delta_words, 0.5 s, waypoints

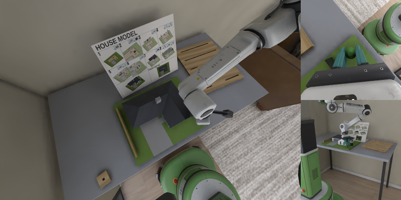R 270 514 102, 48 88 -2, -4 0 -100, 30. Base. Head -29 69. Camera 1350, 0 93 36, 100 0 0

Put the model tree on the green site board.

R down 6 tipaway 0 open 13 B500499500 E500500
